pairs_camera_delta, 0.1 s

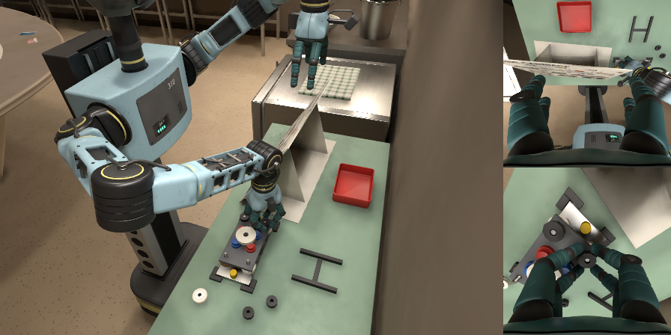R 35 142 842, 5 74 67, 92 -30 27, 8, tips 19 -12 131, 19 12 131, -19 12 131, -19 -12 131. L 136 -229 740, 4 74 67, -37 63 -68, 112, tips 19 66 131, 19 -66 131, -19 -66 131, -19 66 131. Base. Camera 729, -5 -74 -67

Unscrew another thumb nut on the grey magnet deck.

R: position x=+0 y=+0 z=+0 rotation rx=-0.2 ry=-3.8 rz=-3.3 grip=-8 thumb thumb_x=+0 thumb_y=+5 thumb_z=+0 index index_x=+0 index_y=-4 index_z=+0 middle middle_x=+0 middle_y=-5 middle_z=+0 ring ring_x=+0 ring_y=+5 ring_z=+0 | L: position x=+0 y=+0 z=+0 rotation rx=+0.0 ry=+0.1 rz=-0.1 | base forward=+0 left=+0 turn_left=+0.0
